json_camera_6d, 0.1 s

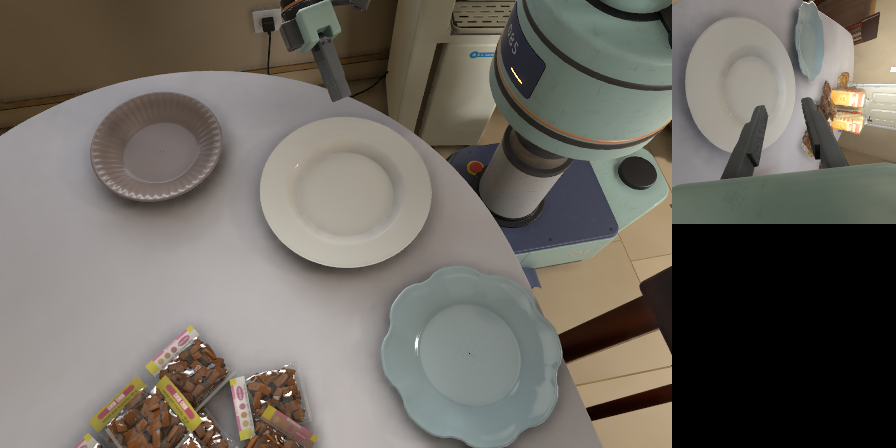R 9 -179 797, 37 91 20, 22 12 -97, 38. Camera 785, 2 -43 -90
{"arm": {"position": [0.009, -0.179, 0.797], "rotation": [0.901, -0.404, 0.158, 0.224, 0.122, -0.967], "gripper": 0.038}}

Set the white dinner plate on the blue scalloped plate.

{"arm": {"position": [-0.034, -0.209, 0.823], "rotation": [0.878, -0.437, 0.196, 0.183, -0.073, -0.980], "gripper": 0.038}}
